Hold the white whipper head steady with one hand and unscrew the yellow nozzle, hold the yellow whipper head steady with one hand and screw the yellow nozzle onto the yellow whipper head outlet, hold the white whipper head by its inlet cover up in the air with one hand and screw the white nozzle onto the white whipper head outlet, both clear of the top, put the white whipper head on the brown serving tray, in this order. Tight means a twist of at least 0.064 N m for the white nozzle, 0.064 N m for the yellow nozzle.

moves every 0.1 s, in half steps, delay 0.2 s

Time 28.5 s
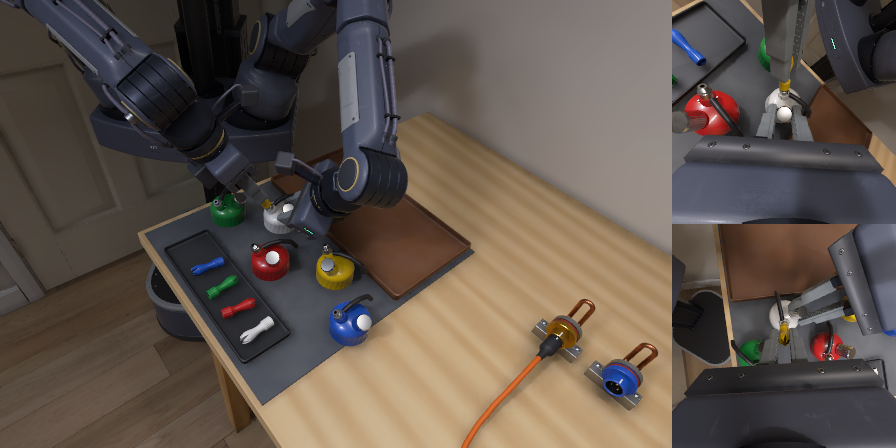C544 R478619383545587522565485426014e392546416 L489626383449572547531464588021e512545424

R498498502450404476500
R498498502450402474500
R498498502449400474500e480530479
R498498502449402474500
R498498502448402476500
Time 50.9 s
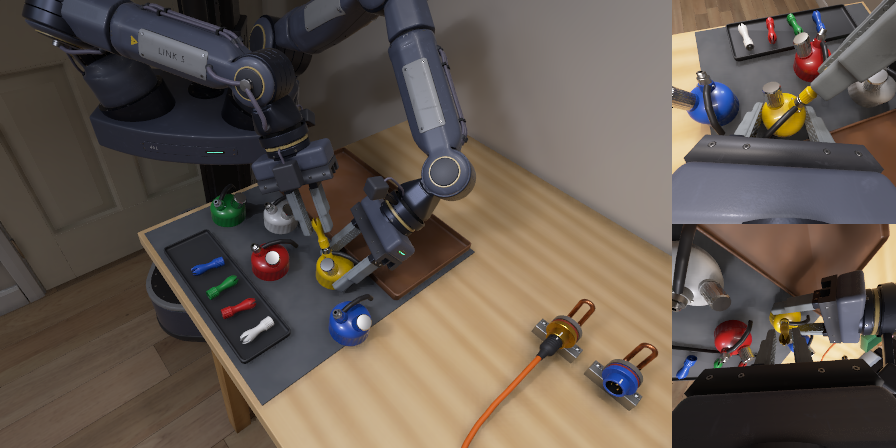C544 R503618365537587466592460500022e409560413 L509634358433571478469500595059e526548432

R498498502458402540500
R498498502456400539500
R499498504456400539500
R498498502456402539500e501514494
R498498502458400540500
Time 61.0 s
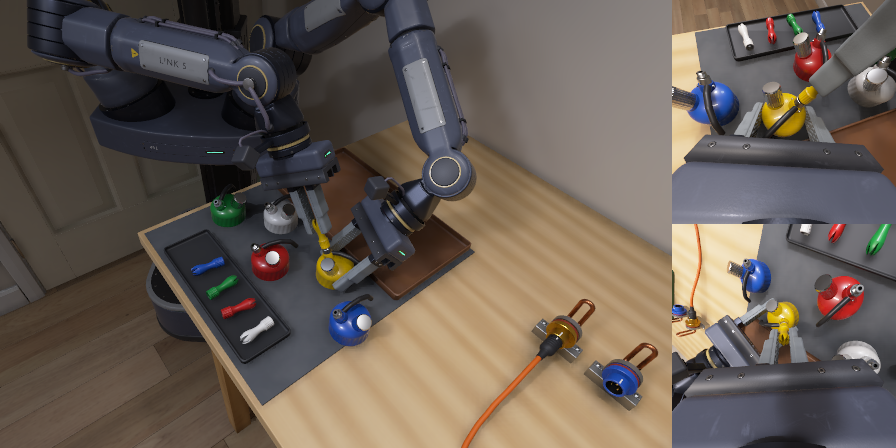C544 R504618364537587466423549541014e408567409 L509634358432570478469500595059e526548432

R500498502541598462500e503500503
R500498502541598462500
R500498502542600460500
R500498502541596462500
R500498502542600460500
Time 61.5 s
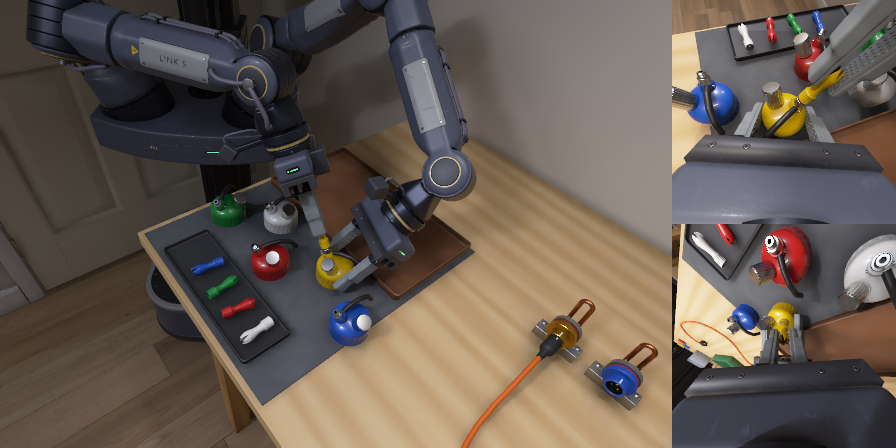C544 R504618364537587466505534594014e408565410 L509634358432570478469500595059e526548432

R498498502542598460500e502496502
R498498502542600460500
R498498502542600460500
R500498502541598462500e503496505
R498498502541598462500
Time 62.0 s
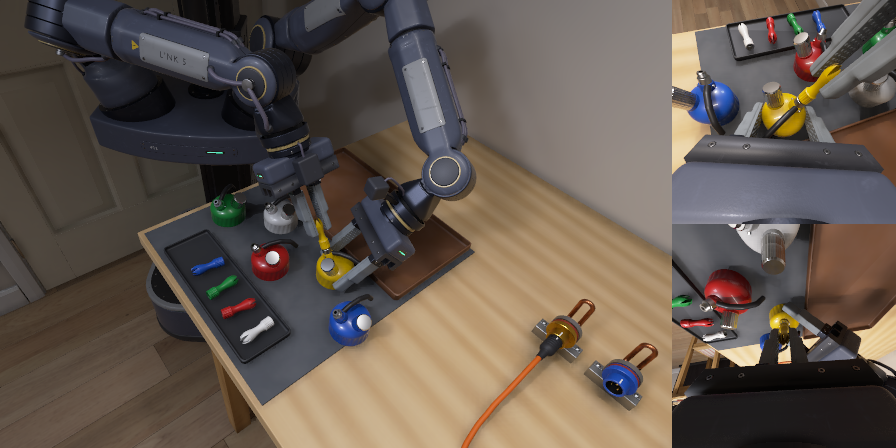C544 R504618364537587466583486554014e408562412 L509634358433571478469500595059e526548432

R498498502542600460500
R498498502542600460500
R498498502541598462500e505496505
R498498502541598462500
R498498502539598462500
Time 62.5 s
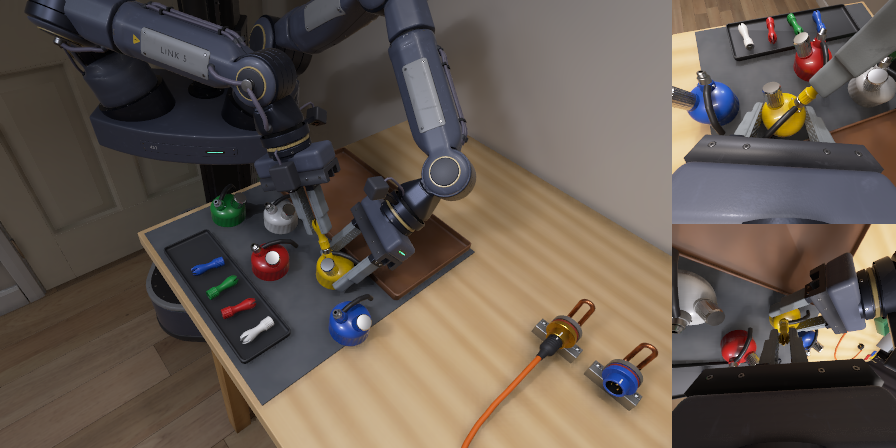C544 R504618364537587466578452461014e409560413 L509634358433571478469500595059e526548432

R498498502539598462500
R498498502539594462500e505494505
R498498502534580469500
R500498502524558477510
R500498502513530489508
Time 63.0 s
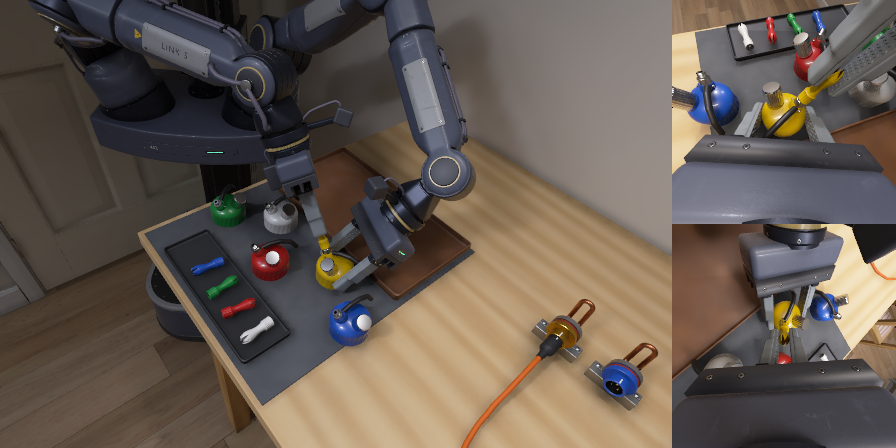C544 R504618364537587466500464407014e410557416 L509634358433571478469500595059e526548432

R498498502505512495500
hold
hold
hold
hold
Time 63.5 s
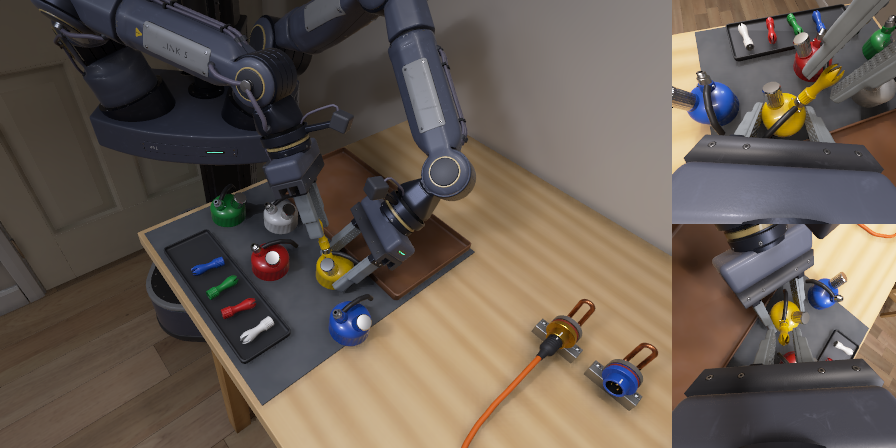C544 R504618364537587467478473406022e411556416 L509634358433571478469500595059e526548432

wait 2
R499498504490480508500
R499498504480456516500
R499498504471430526500
R498498502463412535500e495518487
R498498502459404538500
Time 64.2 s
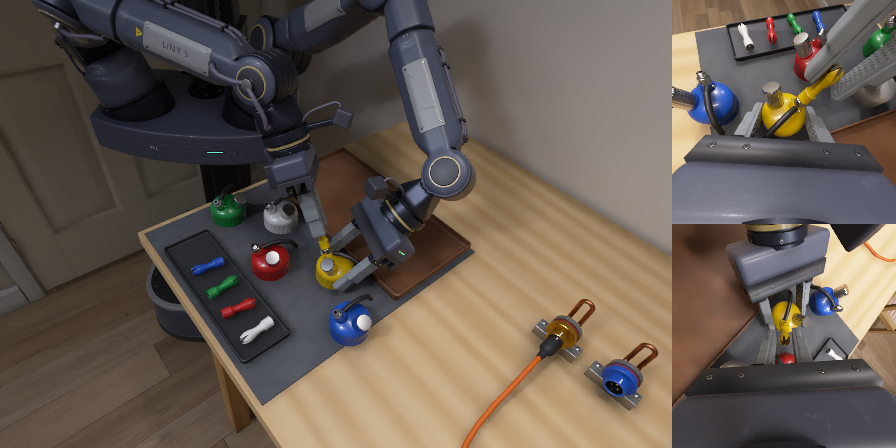C544 R504618365537586466501463407022e411556416 L509634358433571478469500595059e526548432

R498500502459402538500
R498500502459402538500
R498498502459402538500e496518489
R498498502459400538500
R498498502459402538500
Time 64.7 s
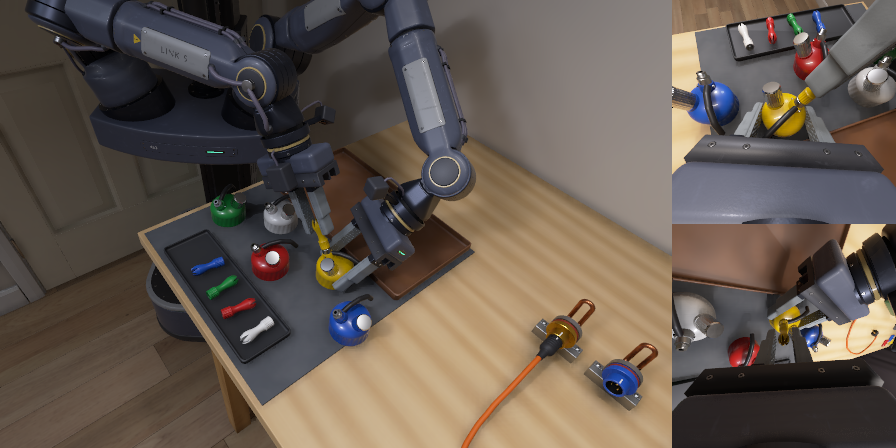C544 R504618364537587466579452463022e410559414 L509634358433571478469500595059e526548432

R498498502459402538500
R499498504457400537500
R498498502457400537500e498516491
R498498502459402538500
R498498502458400540500
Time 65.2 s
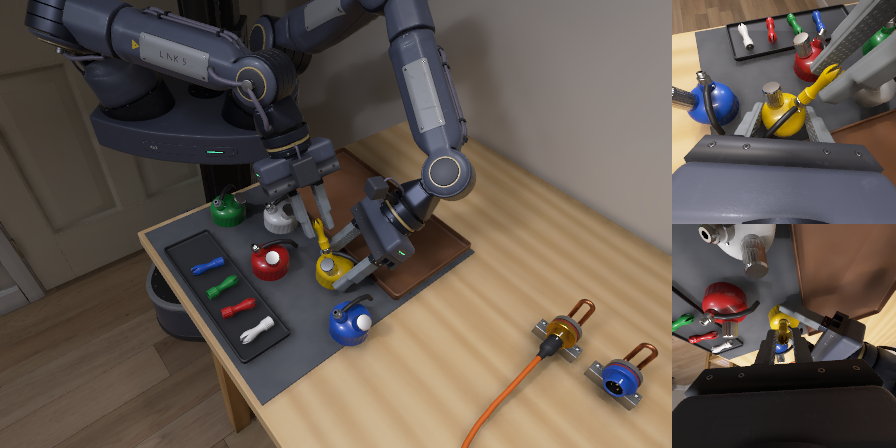C544 R504618365537587467582486556022e409562412 L509634358433571478469500595059e526548432

R499498504459402538500
R497498503457400537500e499512494
R498498502457402537500
R498500502459402538500
R500498502459402538500
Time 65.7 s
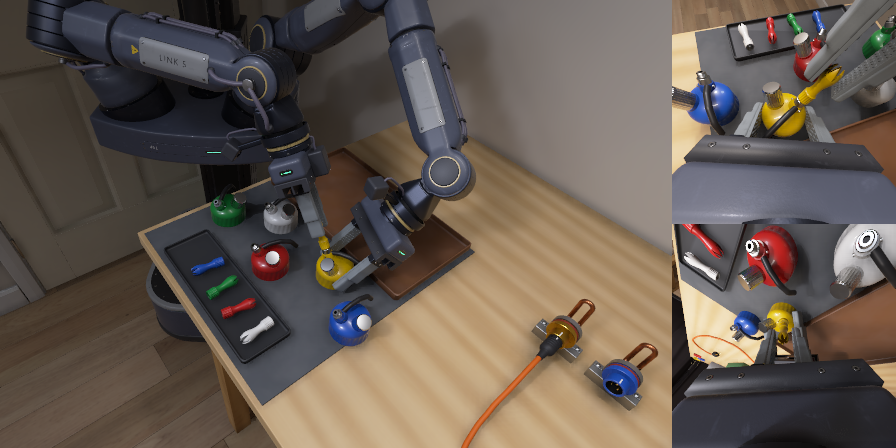C544 R504618365537587467504534594022e408565410 L509634358433571478469500595059e526548432

R498498502457402537500e499512494
R498498502457402537500
R498498502456400539500
R497498503459406536500
R497498503467422529500
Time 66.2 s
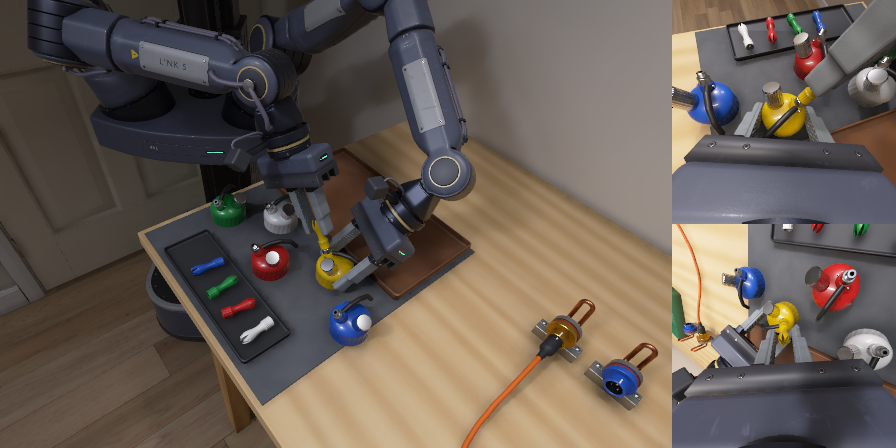C544 R504618364537587466422548540022e408567409 L509634358433571478469500595059e526548432

R498498502477444521500e501510496
R500498502487468513500
hold
R498498502498498500500
R498498502500500500478
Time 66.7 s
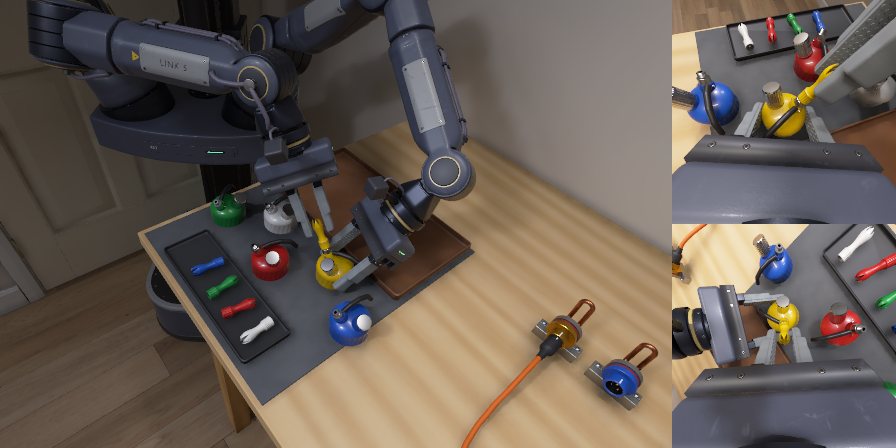C544 R504618365536587466407533484022e408568409 L509634358433571478469500595059e526548432

R498496502500500500500
hold
hold
hold
hold
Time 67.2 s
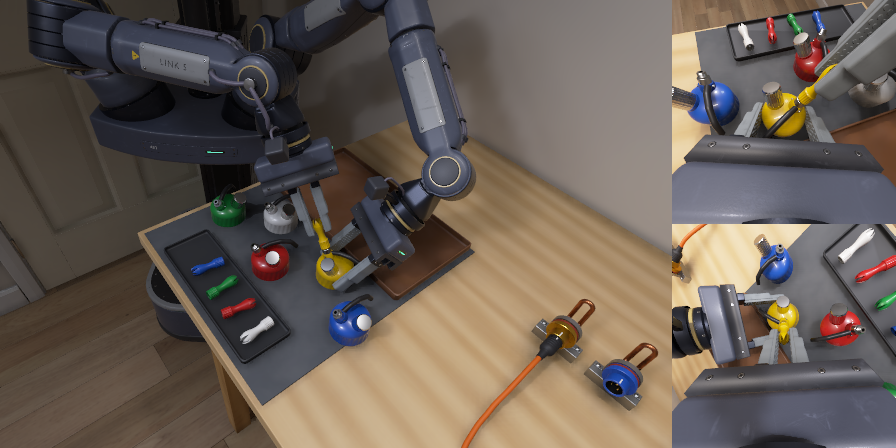C544 R504618365536587466407532483015e408568409 L509634358433571478469500595059e526548432

R498498502500504498500
R498498502508520492500
R498498502516542483500
R500498502529568474500
R500498502537588465500e504502501
R500498502541596462500
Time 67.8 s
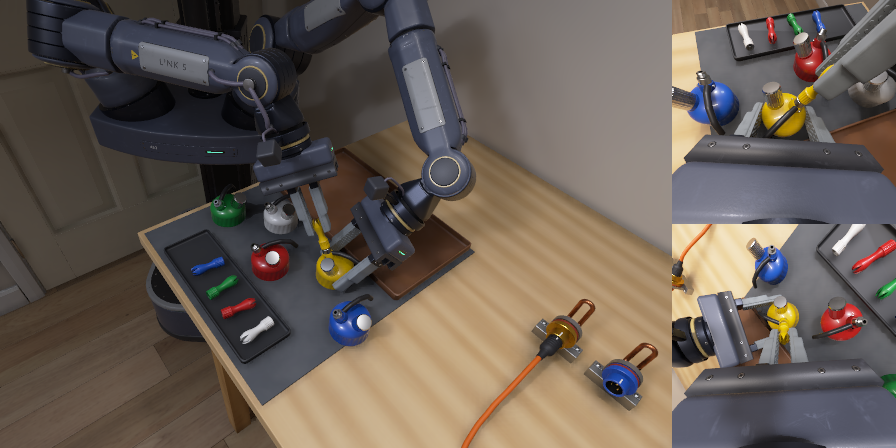C544 R504618365536587466408539499014e408567409 L509634358433571478469500595059e526548432

R498498502541598462500
R498498502541598462500
R498498502542600460500e502496502
R498498502541598462500
R498498502541598462500
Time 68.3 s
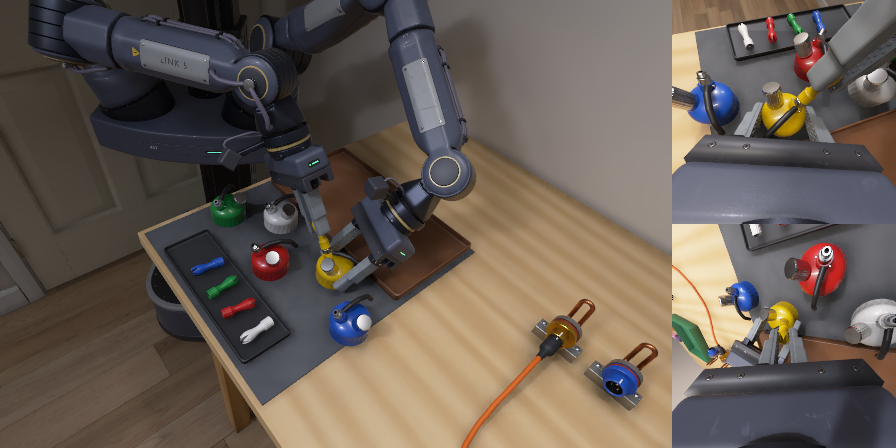C544 R504618364536587467459547578014e408566410 L509634358433571478469500595059e526548432

R499498504541598462500e503496503
R497498503541598462500
R498498502541598462500
R498500502542600460500
R499498504542600460500e503496503
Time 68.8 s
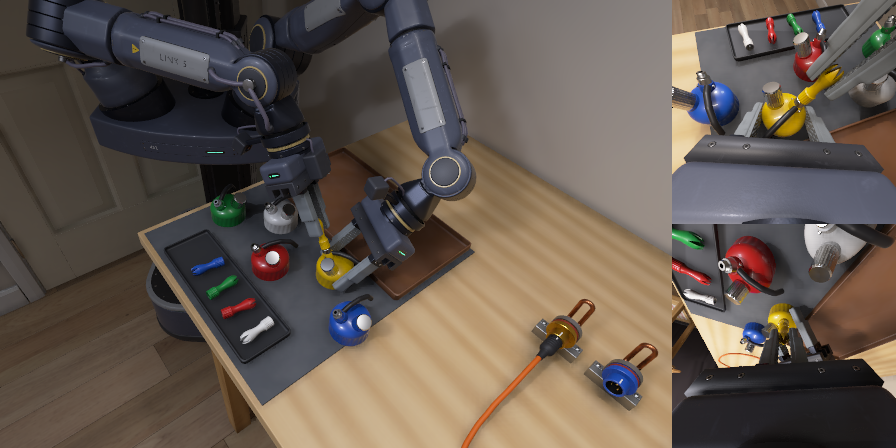C544 R504618364537587467550512586014e408564411 L509634358433571478470500595059e526548432

R499498504541598462500
R500498502543600463500
R500500502541598462500
R499500504542598460500e503494505
R497500503541596462500
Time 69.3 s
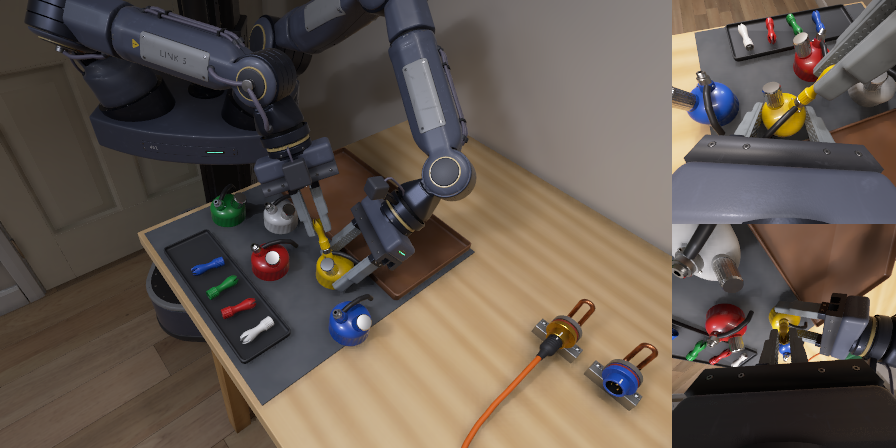C544 R504618364537587467593464509014e409561412 L509634358432570478470500595059e526548432

R500498502541598462500
R500498502541598462500e507494506
R500498502541598462500
R498500502539596462500
R497500503532578468500
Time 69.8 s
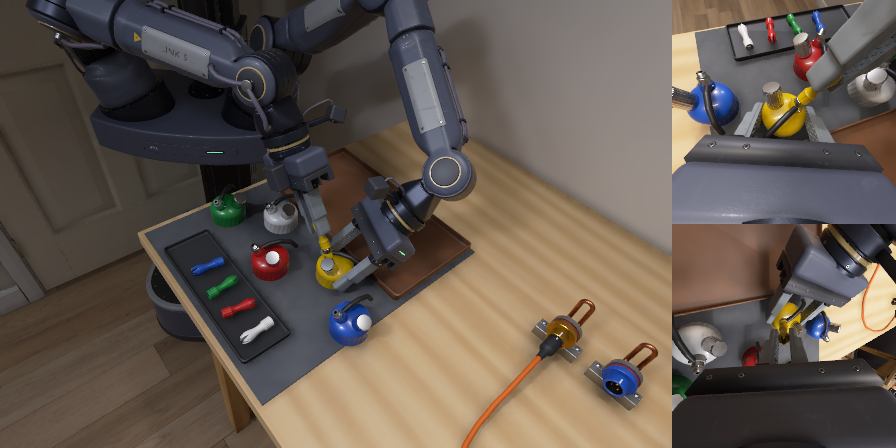C544 R504618364537587466544452424014e410559414 L509634358432570478470500595059e526548432

R497498503524558477510
R500498502513532489508
hold
hold
hold
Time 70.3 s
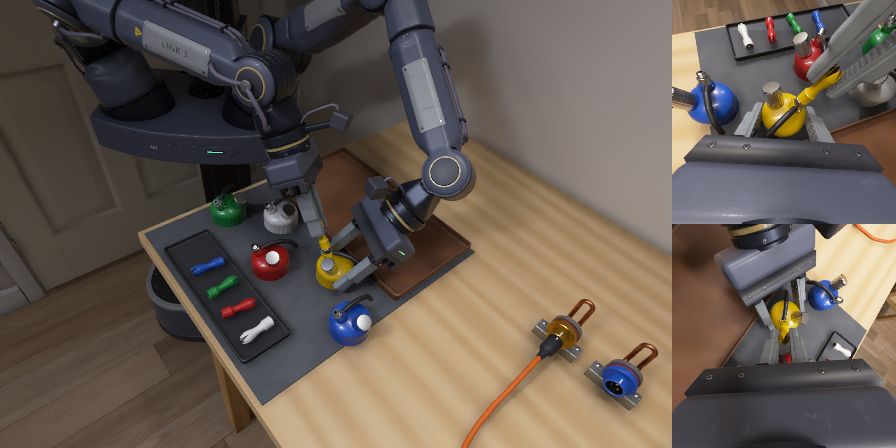C544 R504619364537586466479472406014e411556416 L509634358433571478470500595059e526548432

hold
hold
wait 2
R498498502492480508500e497512493
R498498502482456516500
R496500501471430526500
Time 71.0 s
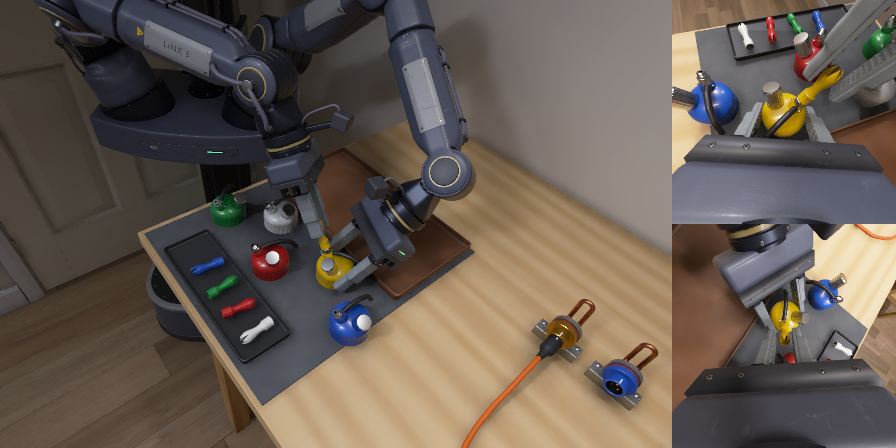C544 R504619364537586466479472406022e411556417 L509634358433571478469500595059e526548432

R497498503463414535500
R497498503458402540500
R499498504459402538500e498516489
R498500502458400540500
R498500502458400540500
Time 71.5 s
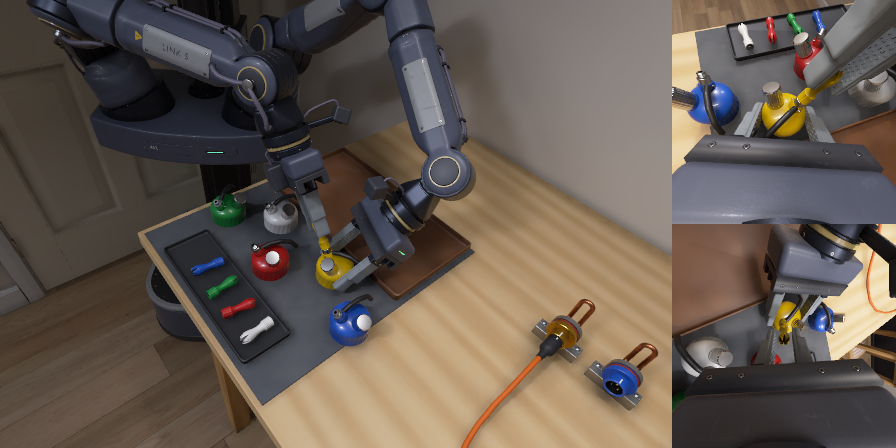C544 R504618365536587466545452425022e410558415 L509634358433571478469500595059e526548432

R498496502459402538500e498516489
R498498502459402538500
R498498502459402538500
R498498502458402540500
R498498502458402540500
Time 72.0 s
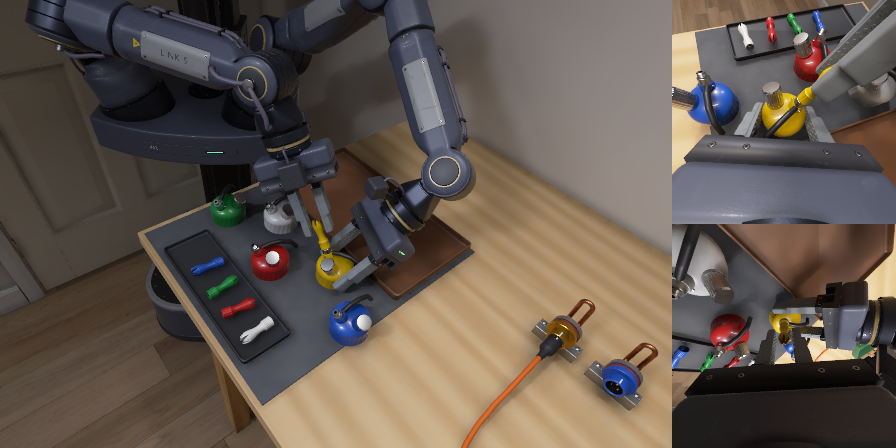C544 R504619364537587466593465511022e409562412 L509634358433571478469500595059e526548432

R500498502458400540500e499516494
R498498502459400538500
R498498502459402538500
R497498503456400539500
R497498503456400539500e499512494
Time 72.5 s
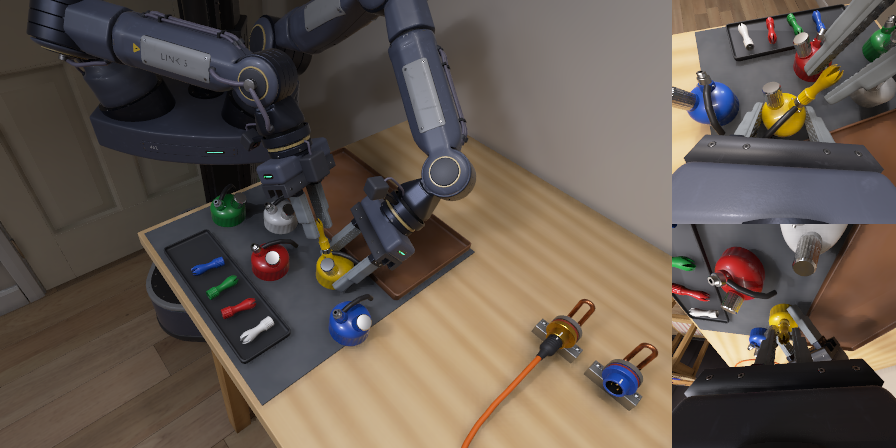C544 R504619364536587466550513586022e408564411 L509634358433571478469500595059e526548432

R498498502459400538500
R498500502458400540500
R500498502457402537500
R500498502457400537500e499512494
R498498502459402538500
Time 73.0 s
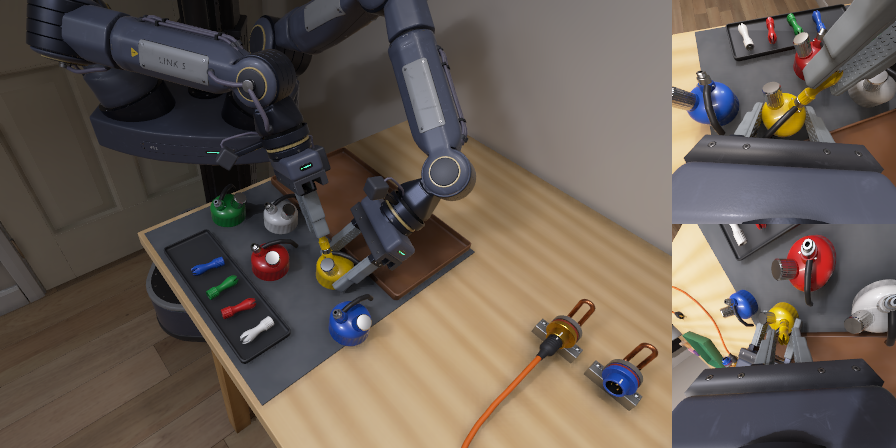C544 R504619364537587466457548577022e408566410 L509634358433571478469500595059e526548432

R498498502459406536500
R497498503467422529500
R498496502476442523500
R498496502487468513500
hold
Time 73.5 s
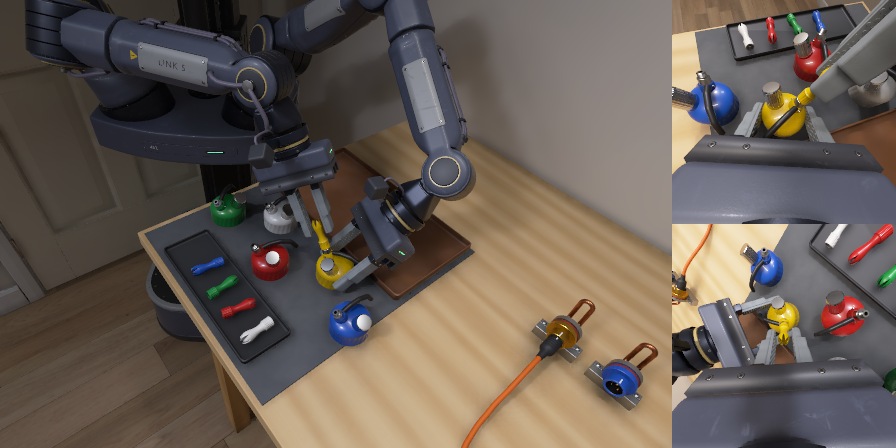C544 R504619364537586466408539498022e407567409 L509634358433571478469500595059e526548432

hold
R498498502500500500478
hold
hold
hold
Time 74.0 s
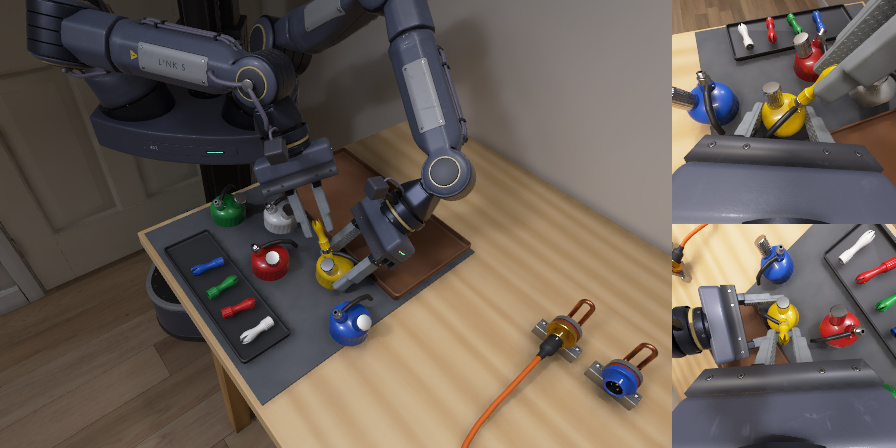C544 R504618364537587466407533482022e407567409 L509634358433571478469500595059e526548432

hold
hold
R500498502500504498500
R500498502508520492500e500508498
R500498502516540483500
R498500502529566472500
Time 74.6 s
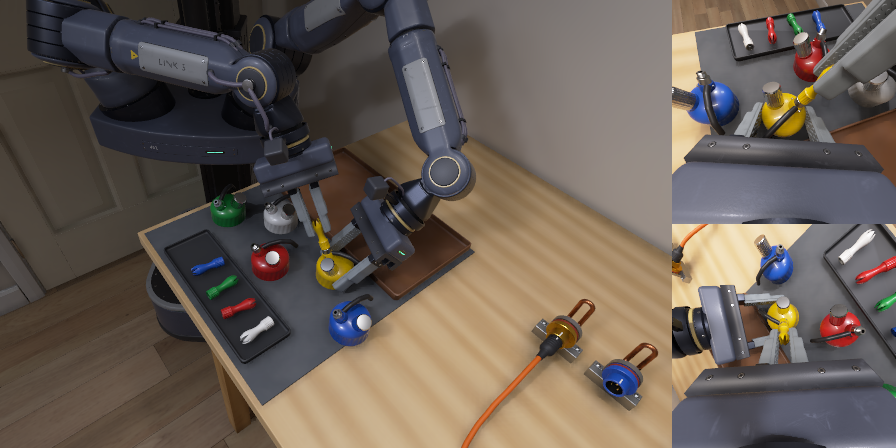C544 R504618364537587466407533483014e407567409 L509634358433571478469500595059e526548432

R498498502537586465500
R498498502539596462500e504498501
R500498502541600462500
R500498502541598462500
R500498502542600460500
